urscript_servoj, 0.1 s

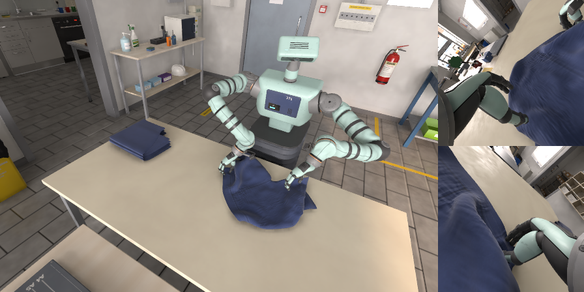R joints 101 37 -110 106 -151 96 -70, 496 -109 14, 0 0 -100, 79 -62 0, 22, tips 13 22 104, 18 56 105, 3 56 105. L joints 51 66 -33 115 88 -81 47, 519 215 133, 0 0 -100, -87 50 0, 59, tips 12 -4 105, 18 -75 105, 3 -75 105. Torso joints 210. Base. Camera 1267 248 811, -71 -38 -60, -51 86 5
servoj([1.7644, 0.6438, -1.9142, 1.8524, -2.6427, 1.6736, -1.2142]) # right
rq_move(186) # right
set_thumb([0.013, 0.022, 0.104]) # right
set_index([0.018, 0.056, 0.105]) # right
set_middle([0.003, 0.056, 0.105]) # right
servoj([0.8882, 1.1481, -0.5764, 2.0038, 1.5345, -1.4114, 0.8146]) # left
rq_move(69) # left
set_thumb([0.012, -0.004, 0.105]) # left
set_index([0.018, -0.075, 0.105]) # left
set_middle([0.003, -0.075, 0.105]) # left
set_torso([0.210])
set_base([0.000, 0.000, 0.0000])

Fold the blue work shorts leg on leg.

servoj([1.7605, 0.6443, -1.9158, 1.8504, -2.6433, 1.6699, -1.2138]) # right
rq_move(229) # right
set_thumb([0.014, 0.035, 0.101]) # right
set_index([0.018, 0.049, 0.103]) # right
set_middle([0.003, 0.052, 0.104]) # right
servoj([0.8896, 1.1478, -0.5764, 2.0027, 1.5356, -1.4121, 0.8144]) # left
rq_move(68) # left
set_thumb([0.013, -0.003, 0.104]) # left
